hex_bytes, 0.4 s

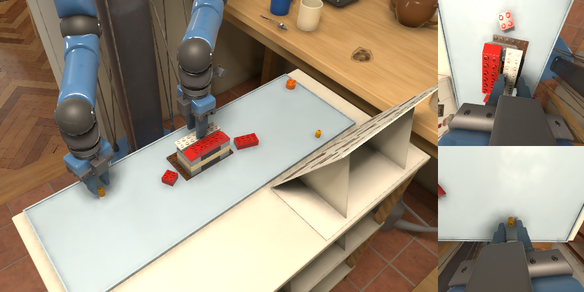R -273 752 555, 0 100 0, -63 0 -78, 25. L -39 699 698, 0 100 0, -62 0 78, 29. Base. Camera 804, 2 74 67, 100 -3 0

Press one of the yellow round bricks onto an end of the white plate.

800800800800800800BB08059B07FD800800800B1F800800800
